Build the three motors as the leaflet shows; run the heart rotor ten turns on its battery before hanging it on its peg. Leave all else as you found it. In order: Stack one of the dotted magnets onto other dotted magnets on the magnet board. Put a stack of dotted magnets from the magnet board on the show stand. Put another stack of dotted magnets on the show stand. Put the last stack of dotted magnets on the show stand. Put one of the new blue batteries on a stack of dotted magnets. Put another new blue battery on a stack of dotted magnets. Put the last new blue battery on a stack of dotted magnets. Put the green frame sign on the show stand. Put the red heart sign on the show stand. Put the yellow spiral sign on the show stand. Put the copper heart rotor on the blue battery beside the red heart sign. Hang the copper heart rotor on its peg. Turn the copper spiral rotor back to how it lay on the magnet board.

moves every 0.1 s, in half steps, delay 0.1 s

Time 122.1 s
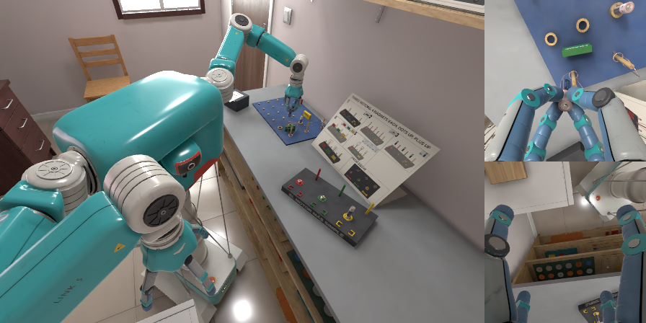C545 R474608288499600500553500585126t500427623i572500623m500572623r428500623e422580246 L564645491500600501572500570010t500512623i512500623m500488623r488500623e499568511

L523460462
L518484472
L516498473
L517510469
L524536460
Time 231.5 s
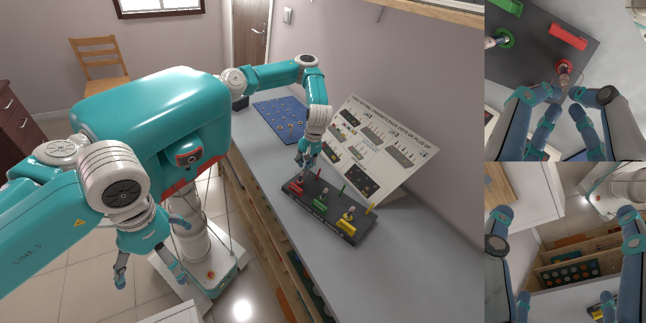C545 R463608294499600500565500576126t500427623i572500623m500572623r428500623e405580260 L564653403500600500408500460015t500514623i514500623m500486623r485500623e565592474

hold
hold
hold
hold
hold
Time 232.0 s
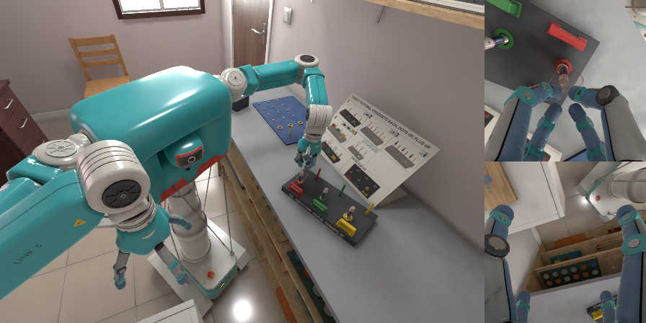C545 R463608294499600500565500576126t500427623i572500623m500572623r428500623e405580260 L563653403500600500408500461015t500514623i514500623m500486623r485500623e565592474

hold
hold
Lt500504500i504500500m500496500r496500500
Lt500513500i513500500m500488500r488500500
Lt500521500i521500500m500480500r480500500
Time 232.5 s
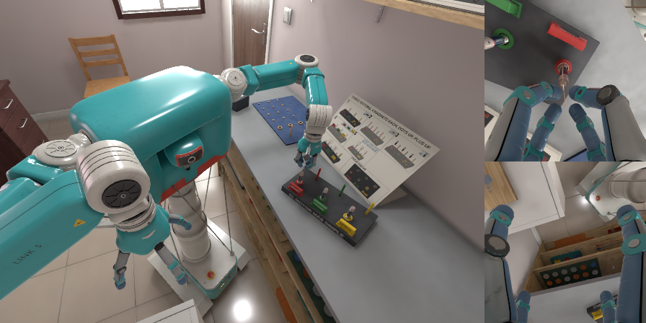C545 R463608294499600500565500576126t500427623i572500623m500572623r428500623e405580260 L563653403500600500408500461018t500516623i516500623m500484623r484500623e565592474

Lt500520500i520500500m500480500r480500500
hold
Li507500500
Lr497500500
hold
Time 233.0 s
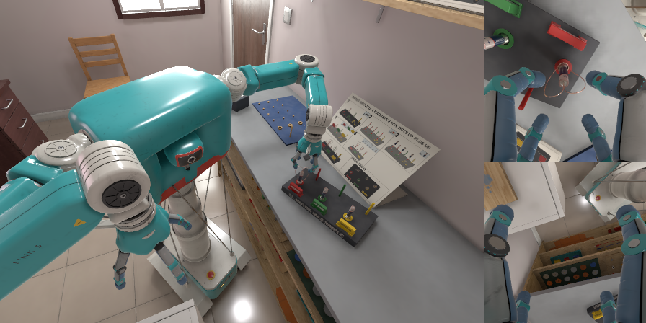C545 R463608294499600500565500576126t500427623i572500623m500572623r428500623e405580260 L563653403500600500408500461061t500538623i537500623m500463623r463500623e565592474

hold
hold
hold
hold
hold
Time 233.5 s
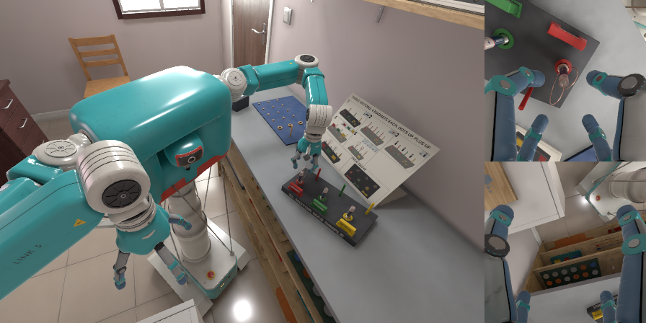C545 R463608294499600500565500576126t500427623i572500623m500572623r428500623e405580260 L563653403500600500408500461062t500538623i537500623m500463623r463500623e565592474

hold
hold
hold
hold
hold
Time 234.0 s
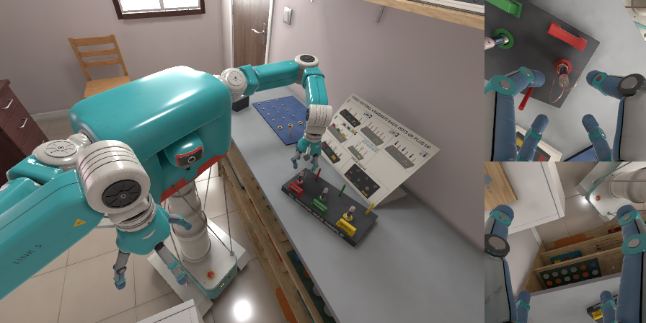C545 R463608294499600500565500576126t500427623i572500623m500572623r428500623e405580260 L563653403500600500408500461062t500538623i537500623m500463623r463500623e565592474

hold
hold
hold
hold
hold
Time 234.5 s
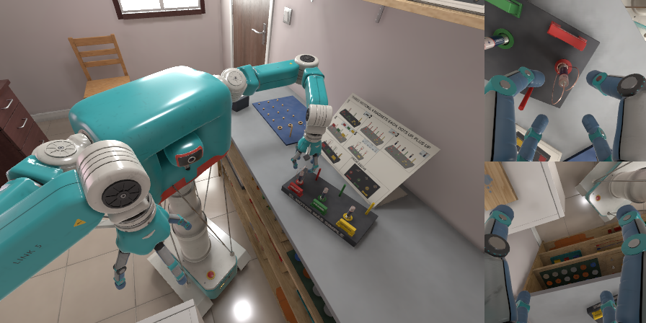C545 R463608294499600500565500576126t500427623i572500623m500572623r428500623e405580260 L563653403500600500408500461062t500538623i537500623m500463623r463500623e565592474

hold
hold
hold
hold
hold
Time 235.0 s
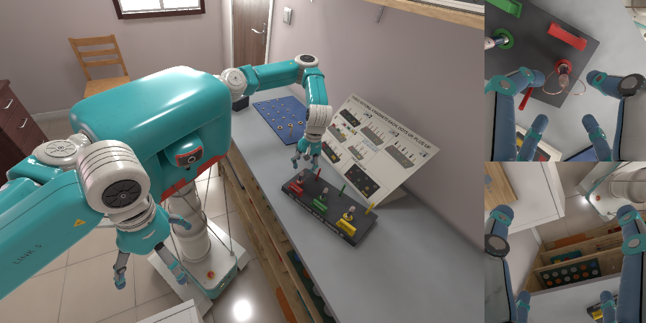C545 R463608294499600500565500576126t500427623i572500623m500572623r428500623e405580260 L563653403500600500408500461062t500538623i537500623m500463623r463500623e565592474

hold
hold
hold
hold
hold
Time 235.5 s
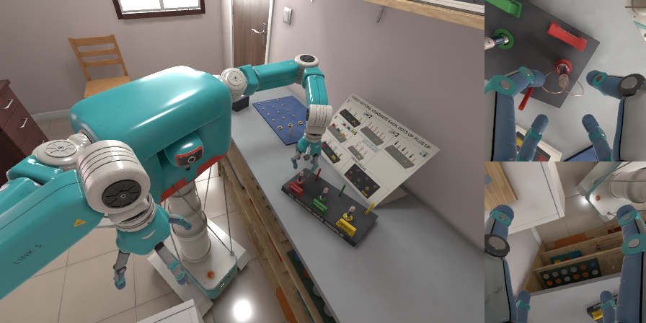C545 R463608294499600500565500576126t500427623i572500623m500572623r428500623e405580260 L563653403500600500408500461062t500538623i537500623m500463623r463500623e565592474

hold
hold
hold
hold
hold
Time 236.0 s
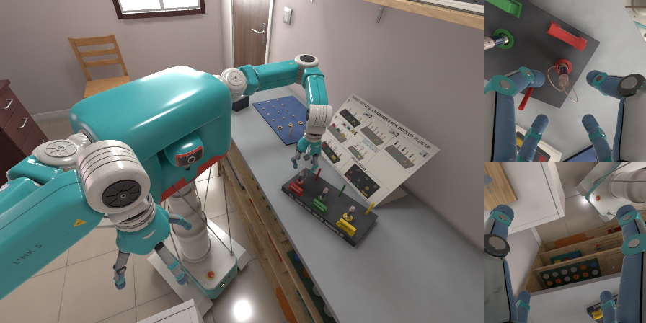C545 R463608294499600500565500576126t500427623i572500623m500572623r428500623e405580260 L563653403500600500408500461062t500538623i537500623m500463623r463500623e565592474

hold
hold
hold
hold
hold
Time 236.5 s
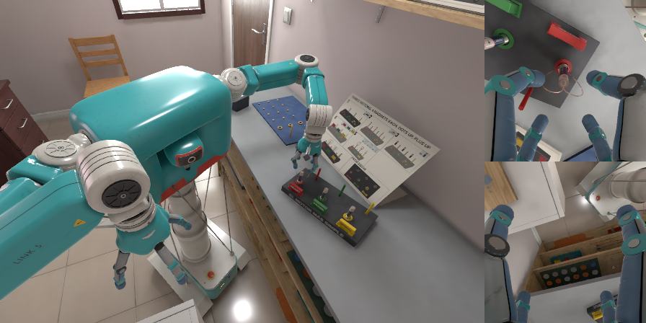C545 R463608294499600500565500576126t500427623i572500623m500572623r428500623e405580260 L563653403500600500408500461062t500538623i537500623m500463623r463500623e565592474

hold
hold
hold
hold
hold
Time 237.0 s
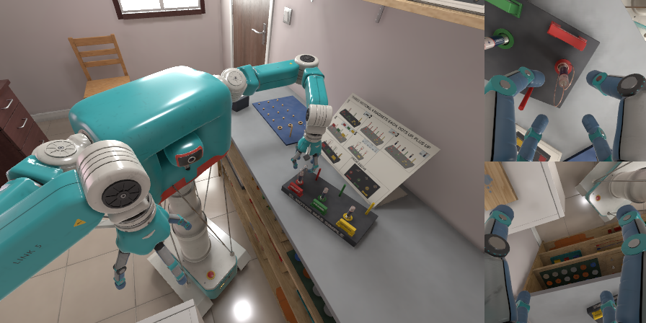C545 R463608294499600500565500576126t500427623i572500623m500572623r428500623e405580260 L563653403500600500408500461062t500538623i537500623m500463623r463500623e565592474

hold
hold
hold
hold
hold
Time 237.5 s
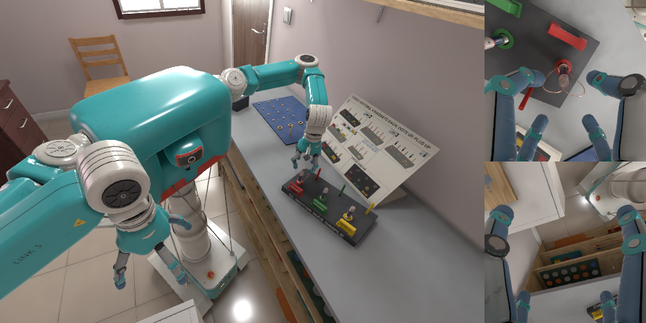C545 R463608294499600500565500576126t500427623i572500623m500572623r428500623e405580260 L563653403500600500408500461062t500538623i537500623m500463623r463500623e565592474

hold
hold
hold
hold
hold
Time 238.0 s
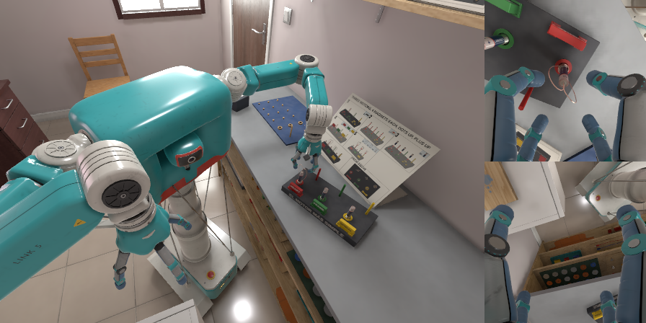C545 R463608294499600500565500576126t500427623i572500623m500572623r428500623e405580260 L563653403500600500408500461062t500538623i537500623m500463623r463500623e565592474

hold
hold
hold
hold
hold
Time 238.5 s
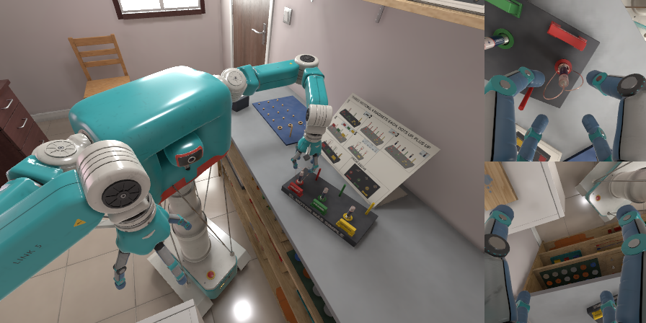C545 R463608294499600500565500576126t500427623i572500623m500572623r428500623e405580260 L563653403500600500408500461062t500538623i537500623m500463623r463500623e565592474

hold
hold
hold
hold
hold
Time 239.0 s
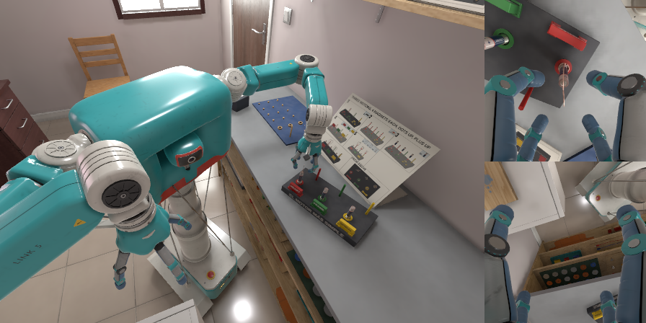C545 R463608294499600500565500576126t500427623i572500623m500572623r428500623e405580260 L563653403500600500408500461062t500538623i537500623m500463623r463500623e565592474

hold
hold
hold
hold
hold
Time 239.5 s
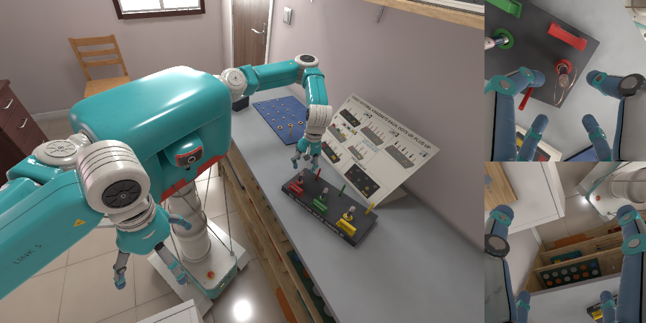C545 R463608294499600500565500576126t500427623i572500623m500572623r428500623e405580260 L563653403500600500408500461062t500538623i537500623m500463623r463500623e565592474

hold
hold
hold
hold
hold
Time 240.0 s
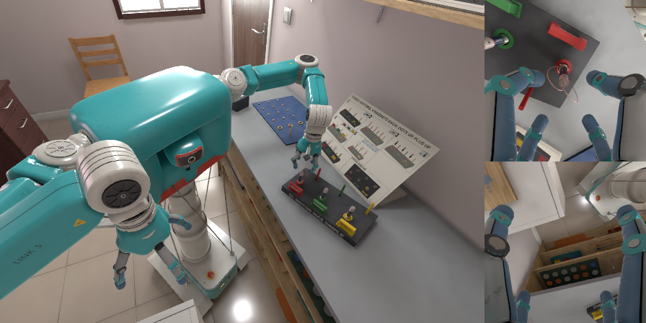C545 R463608294499600500565500576126t500427623i572500623m500572623r428500623e405580260 L563653403500600500408500461062t500538623i537500623m500463623r463500623e565592474

hold
hold
hold
hold
hold
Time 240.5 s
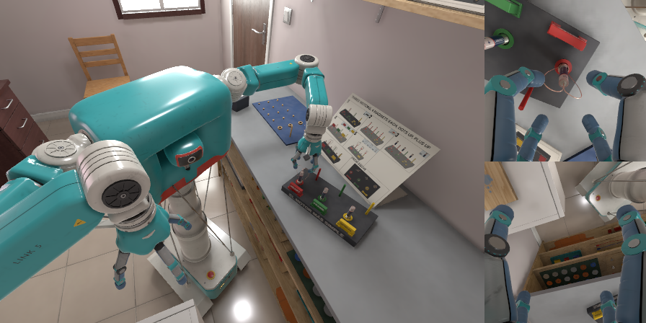C545 R463608294499600500565500576126t500427623i572500623m500572623r428500623e405580260 L563653403500600500408500461062t500538623i537500623m500463623r463500623e565592474

hold
hold
hold
hold
hold
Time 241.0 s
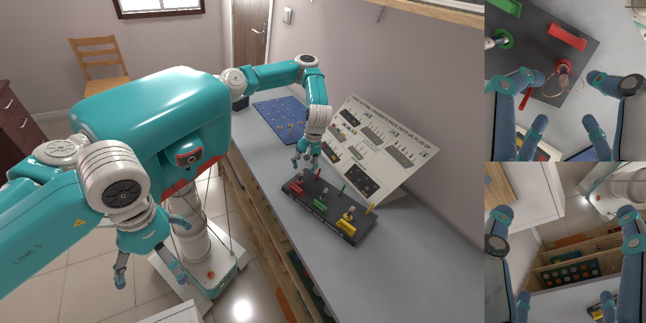C545 R463608294499600500565500576126t500427623i572500623m500572623r428500623e405580260 L563653403500600500408500461062t500538623i537500623m500463623r463500623e565592474

L500508500
L500518500
L501524502
L501526502
L499524503
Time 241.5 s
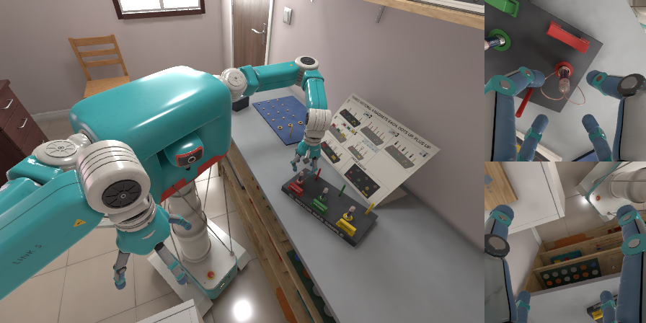C545 R463608294499600500565500576126t500427623i572500623m500572623r428500623e405580260 L564657403500600500408500461062t500538623i537500623m500463623r463500623e565594474

L498518501
hold
L498500501
Lt500497500i496500500m500504500r504500500
Lt500496500m500505500r505500500
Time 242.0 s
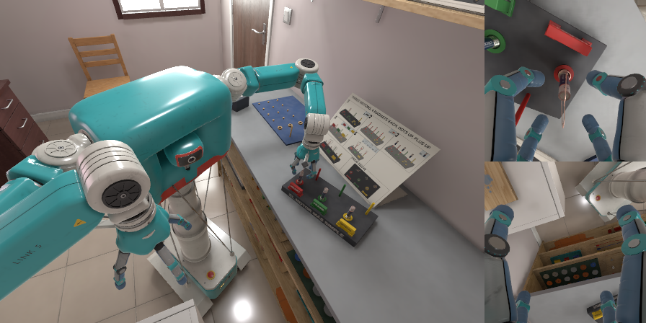C545 R463608294499600500565500576126t500427623i572500623m500572623r428500623e405580260 L564661403500600500408500461062t500538623i537500623m500463623r463500623e566596473

Lt500496500i496500500
Lt500496500i497500500m500503500r503500500
Lt500499500m500502500
Lt500498500
Lt500499500i498500500m500502500r502500500
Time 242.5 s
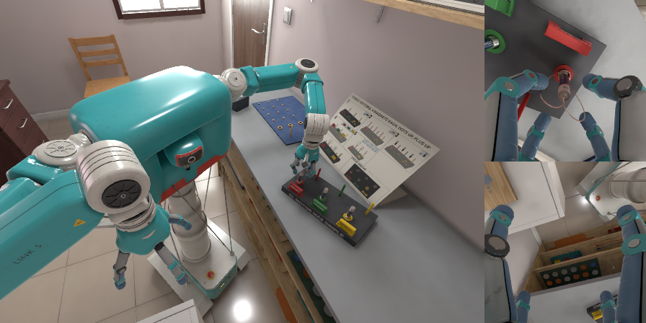C545 R463608294499600500565500576126t500427623i572500623m500572623r428500623e405580260 L564661403500600500408500461052t500533623i532500623m500468623r468500623e565596474

Li499500500m500501500r501500500
Li498500500m500502500r502500500
Li500500501m500499500r499500500
Li501500500m500499500r499500500
Li501500500
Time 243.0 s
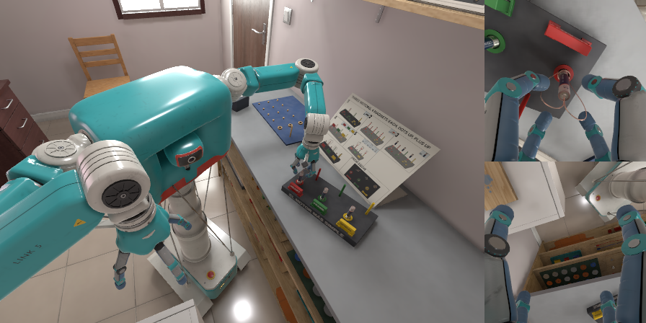C545 R463608294499600500565500576126t500427623i572500623m500572623r428500623e405580260 L564661403500600500408500461050t500532623i531500623m500469623r469500623e565596474

hold
hold
Lt500496500i495500500m500505500r504500500
Lt500489500i488500500m500512500r511500500
Lt500489500r511500500
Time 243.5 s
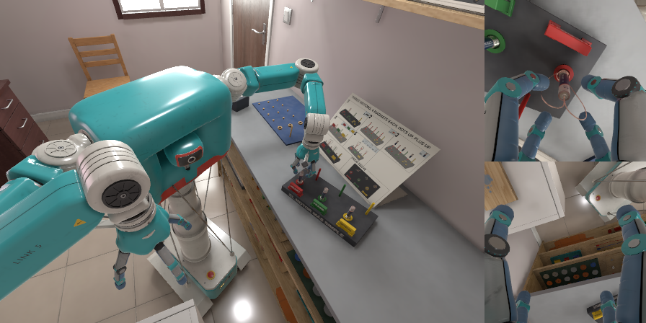C545 R463608294499600500565500576126t500427623i572500623m500572623r428500623e405580260 L564661403500600500408500461047t500530623i530500623m500470623r470500623e565596474

Lt500489500i488500500m500512500r512500500
Lt500498500i498500499m500502499r502500499
Lt500490496i484500493m500516493r515500493
Lt500497500i496500500m500504500r504500500
Lt500497501i498500501r502500501
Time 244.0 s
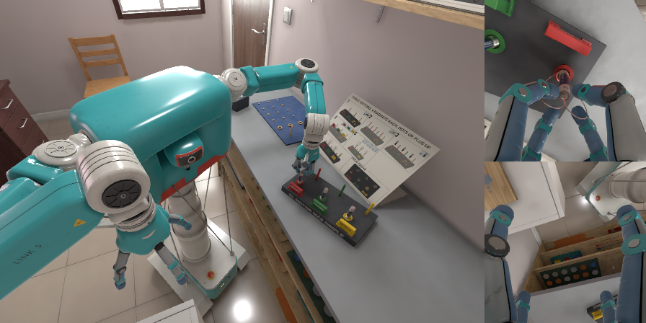C545 R463608294499600500565500576126t500427623i572500623m500572623r428500623e405580260 L564661403500600500408500461017t500516621i514500620m500486621r485500620e565596474

Lt500500502i502500503m500498503r498500503
Lt500493497i490500495m500510495r510500495
Lt500481488i473500482m500527482r527500483
Lt500496498i494500497m500507497r506500497
Lt500494497i491500495m500510495r509500496
